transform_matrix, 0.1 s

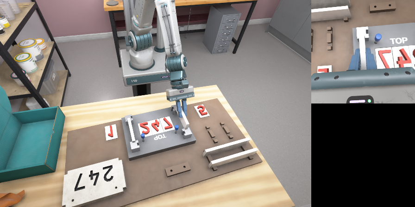R 538 113 113, 60 4 -80, 8 -100 1, 11. Base. Camera 953 -95 702, -64 13 -76, 20 98 0
matrix: 0.797 0.077 0.598 0.538 0.067 -0.997 0.039 0.113 0.600 0.009 -0.800 0.113; gripper: 0.011
base: 0.000 0.000 0.000

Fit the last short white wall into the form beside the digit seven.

matrix: 0.781 0.077 0.620 0.538 0.064 -0.997 0.043 0.113 0.621 0.006 -0.783 0.109; gripper: 0.000
base: 0.000 0.000 0.001
